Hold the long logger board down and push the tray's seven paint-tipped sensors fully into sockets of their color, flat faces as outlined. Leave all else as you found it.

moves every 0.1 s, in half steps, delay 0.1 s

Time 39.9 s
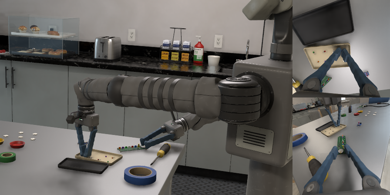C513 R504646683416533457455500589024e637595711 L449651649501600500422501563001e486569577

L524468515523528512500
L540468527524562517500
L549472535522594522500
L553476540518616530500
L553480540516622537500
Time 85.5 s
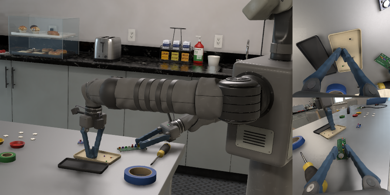C513 R499646681414532460458500591024e634597710 L455650646497600502569500572001e481568566

L522464522530528515500
L541462542531558524500
L556464556529586533500
L564470563525606545500
L564474563523610551500e493514471
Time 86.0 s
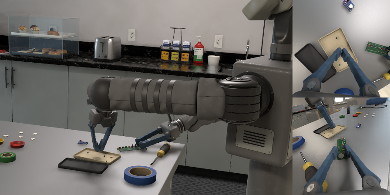C513 R499646681414532460458500591024e634597710 L463644653487596524591502542001e476567556

L563480564519610559500e496516482
L561484565516608564500e499518490
L563490564513604572500e503522501
L563492564511600579500e505522509
L565496565508594584500
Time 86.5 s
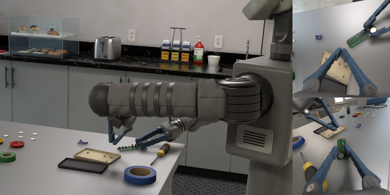C513 R499646681414532460458500591024e634597710 L477640668474581553579549463000e476571553

L564500568509586585500
L554510556513564574500
L543518541523540558500
L524522522531518538500
L513524506538506526500
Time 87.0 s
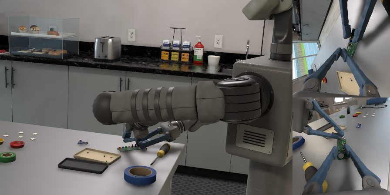C513 R499646681414532460458500591024e634597710 L488642679466558574524581447000e479581556

L502520499535500516500
L499516496529500512500
hold
L497506499509500503500
hold
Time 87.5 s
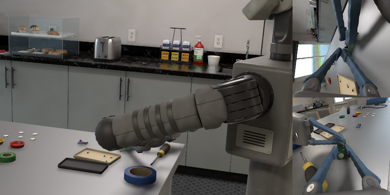C513 R499646681414532460458500591024e634597710 L489645678463541583517591462000e481594551

hold
L498500501
hold
L500502500
L500504500
L500506500
L498508501
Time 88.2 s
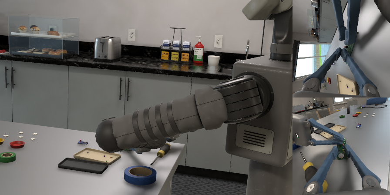C513 R499646681414532460458500591024e634597710 L489645678463540583517591463000e481596550

L498508501
L500508500
L500508500
L500510500
hold
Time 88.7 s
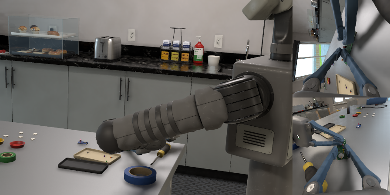C513 R499646681414532460458500591024e634597710 L489646678463540584517592463000e482597550

L500508500
hold
hold
L500500500500500500500
hold
hold
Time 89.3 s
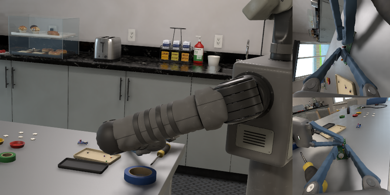C513 R499646681414532460458500591024e634597710 L489647678463540584517592464000e482597550

L499500503
L499500503500500500510
L499500503500500500504
hold
L498498501491500497500
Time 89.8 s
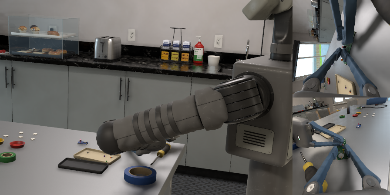C513 R499646681414532460458500591024e634597710 L489647678463540584517592464000e482597550

L497496499478500490500
L499504496458500482500
L500500494444500476500
L504502492436500470500
L506502492433500469500
